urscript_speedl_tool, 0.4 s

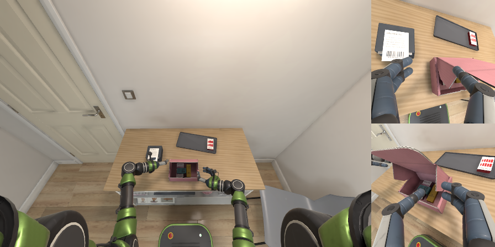R 106 853 341, -50 46 73, 86 19 47, 32, tips 0 -25 145, 12 24 146, -12 24 147. L -173 847 415, 31 72 63, 95 -27 -16, 80, tips 0 49 146, 12 -49 147, -12 -49 147. Base. Camera 1032, 0 74 67, 100 0 0

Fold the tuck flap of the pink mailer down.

speedl(in_tool([0.047, -0.017, -0.039, 0.18, 0.12, -0.63]), a=5) # right
rq_move(190) # right
set_thumb([0.000, 0.000, 0.000]) # right
set_index([0.000, 0.000, 0.000]) # right
set_middle([0.000, 0.000, 0.000]) # right
speedl(in_tool([0.082, 0.113, 0.148, 0.31, -0.52, 0.06]), a=5) # left
rq_move(93) # left
set_thumb([0.000, 0.000, 0.000]) # left
set_index([0.000, 0.000, 0.000]) # left
set_middle([0.000, 0.000, 0.000]) # left
set_base([0.000, 0.000, 0.000])
